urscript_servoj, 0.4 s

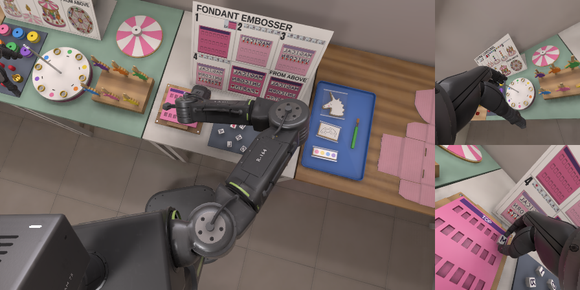R joints 74 51 -105 116 30 -78 106, 489 -215 39, 0 0 -100, 90 -43 0, 11, tips 13 24 104, 13 56 105, 6 38 53, -8 35 47, -18 35 42. L joints 132 54 -114 116 83 -70 62, 511 204 350, 0 0 -100, -100 0 0, 81, tips 13 10 103, 18 -89 104, 3 -90 105, -11 -90 102, -24 -88 86. Torso joints 780. Base. Camera 140 -239 909, 20 -2 -98, -17 -99 -1
servoj([1.2939, 0.8852, -1.8311, 2.0187, 0.5293, -1.3596, 1.8493]) # right
rq_move(221) # right
set_thumb([0.013, 0.024, 0.104]) # right
set_index([0.013, 0.056, 0.105]) # right
set_middle([0.006, 0.038, 0.053]) # right
set_ring([-0.008, 0.035, 0.047]) # right
set_little([-0.018, 0.035, 0.042]) # right
servoj([2.3023, 0.9500, -1.9960, 2.0217, 1.4568, -1.2300, 1.0803]) # left
rq_move(0) # left
set_thumb([0.013, 0.010, 0.103]) # left
set_index([0.018, -0.089, 0.104]) # left
set_middle([0.003, -0.090, 0.105]) # left
set_ring([-0.011, -0.090, 0.102]) # left
set_little([-0.024, -0.088, 0.086]) # left
set_torso([0.780])
set_base([0.000, 0.000, 0.0000])

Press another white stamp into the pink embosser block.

servoj([1.4261, 1.0736, -1.9602, 2.1730, 0.4913, -1.0903, 1.4760]) # right
rq_move(217) # right
set_thumb([0.013, 0.022, 0.104]) # right
set_index([0.013, 0.056, 0.106]) # right
set_middle([0.006, 0.036, 0.059]) # right
set_ring([-0.008, 0.034, 0.050]) # right
set_little([-0.017, 0.032, 0.046]) # right
servoj([2.3017, 0.9506, -1.9968, 2.0247, 1.4541, -1.2293, 1.0832]) # left
set_torso([0.781])
set_base([0.000, 0.000, 0.0003])
